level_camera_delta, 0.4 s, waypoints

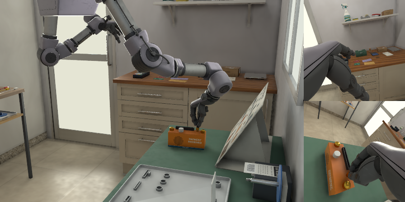R 198 442 1273, -2 100 -1, -57 0 82, 3, tips 16 36 124, 21 53 124, 5 57 124, -12 43 56, -28 41 51. L -183 98 1850, 58 77 26, -14 41 -90, 96, tips 15 13 123, 26 -106 124, 5 -107 125, -16 -106 122, -40 -102 103. Base. Camera 550, 0 26 97, 100 1 0

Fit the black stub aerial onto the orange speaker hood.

R498503500500576497497t500516494i500495499m500488494r500500500l500500500 L500500500501501501500t499500500i500501500m500501500 B500500500
